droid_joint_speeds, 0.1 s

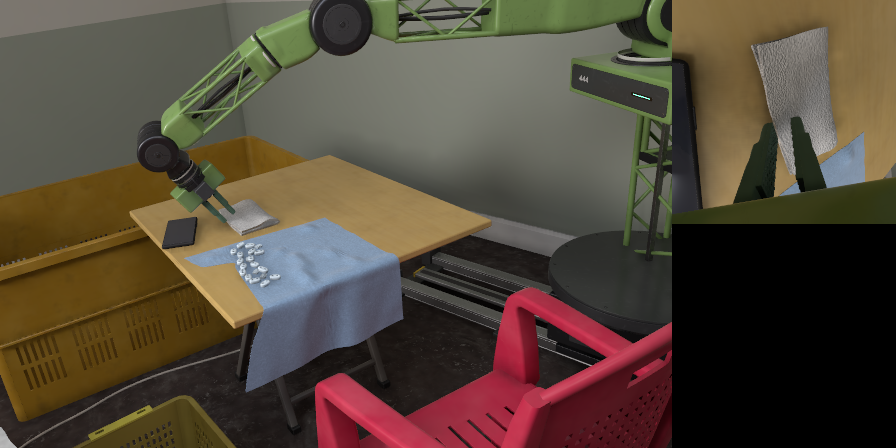R joints 5 82 41 -12 87 70, 1034 -143 538, -50 -17 -85, -80 -27 53, 18. Torso joints 531. Camera 1008 1224 1091, -15 -90 -41, -97 20 -9

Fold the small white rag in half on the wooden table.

[-0.03, -0.04, -0.08, -0.01, 0.05, 0.03, 0.62, 0.001]
